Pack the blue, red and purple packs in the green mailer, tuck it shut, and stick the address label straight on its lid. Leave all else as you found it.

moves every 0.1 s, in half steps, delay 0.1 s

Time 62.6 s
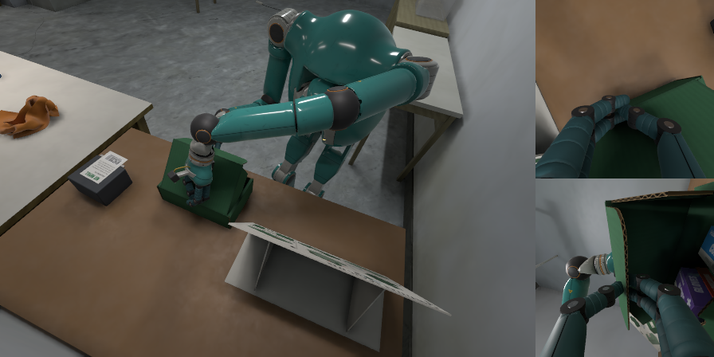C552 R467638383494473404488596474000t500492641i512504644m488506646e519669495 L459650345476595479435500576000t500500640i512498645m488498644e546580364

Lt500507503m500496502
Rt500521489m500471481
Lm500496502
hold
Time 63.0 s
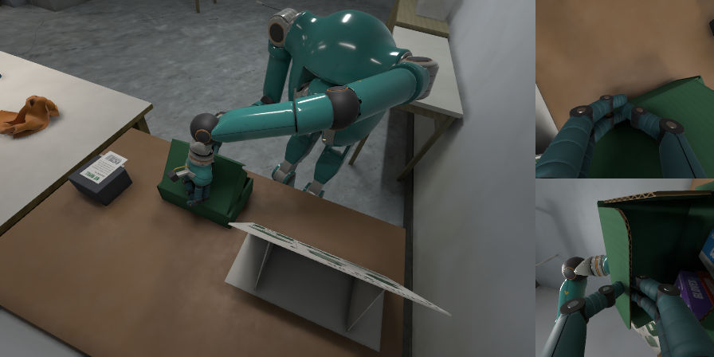C552 R466638382494472404487595473000t500492641i512504645m488506646e518669492 L459650345476595479435500576000t500503641i512495646m488497645e546580364

Lt500503501
R497504490501496498500 Li500501500
R494506487498496499500 Lt500490494i500510496m500506497
Rt500520490m500470480 Lt500478486i500519490m500516491
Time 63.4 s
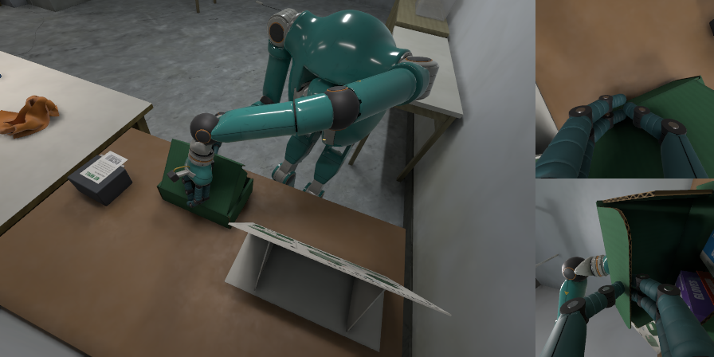C552 R466638381495471404487595472000t500492641i512504645m488507646e518669492 L459650345476595479435500576000t500507643i512494646m488495646e546580364

R498504493501498498500 Lt500473481i500523486m500522487
Lt500482488i500516490m500517490
Lt500491495i500510495m500511494
Rt500515493i500486492m500476486 Lt500497498i500505498m500506497
R501510498508498496500t500505498i500495498m500491496 Lt500503502i500500501m500501500
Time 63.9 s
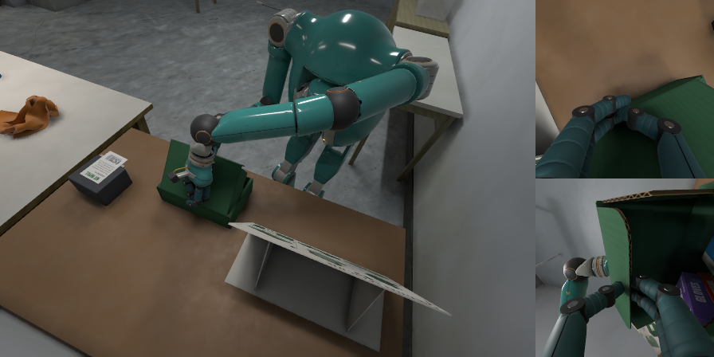C552 R466638381495470405487595471000t500492641i512504645m488506646e518669491 L460650344476595479435501576000t500498638i512500643m488497644e546580364

R502514501514496492500t500499500i500501500m500501500 Lt500509504i500495503m500497503
R503516499521496489500t500498500i500502500m500502500 Lm500496503
R501512496526498488500t500497500i500504499m500503499 Li500496502m500497502
R501508496530498488500t500498500i500505500m500503499e461494524
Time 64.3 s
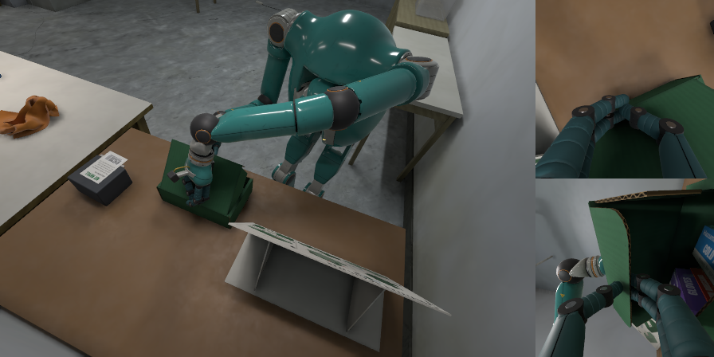C552 R466640381495478403491597479002t500488642i512505645m488509647e514669495 L459650345476595479435500576000t500502640i512497646m488496646e546579364

R503506497530498488500t500486502i500517501m500517499
R501506496530500488500t500480503i500520502m500522499 Lt500496499i500504498m500503499
R500506496533500487500t500478502m500519499 Lt500483491i500514492m500513493
R499504497533500487500t500482501i500510501m500508500 Lt500473483i500523486m500522487
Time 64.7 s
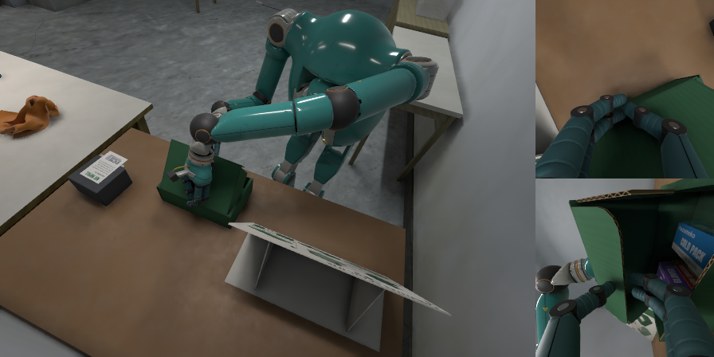C552 R466642381495499400499600499028t500475644i512518646m488521647e508668498 L459650345476595479435500576000t500506642i512495647m488495646e546579364

R501504498533500487500t500489500m500500501 Li500520488m500521488
R501504498533502487500 Lt500486492i500513493m500515492
R500504500533504487500t500500501m500498500 Lt500494496i500508496m500510495
R502502501532504489500t500503501 Lt500499499i500503499m500505498
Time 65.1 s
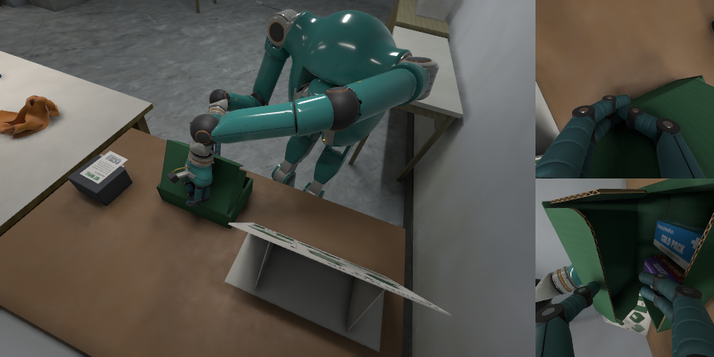C552 R466643381495522403509597522055t500456645i512527647m488529647e504667492 L460650344476595479435501576000t500498639i512499644m488497645e546580364

R500502500531506490500t500506501 Lt500505501i500498501m500500501
R500504500522504493500t500509501 Lt500508503i500495502m500497501
Rt500511500 Li500496502m500497501
Rt500512500 Lm500498501
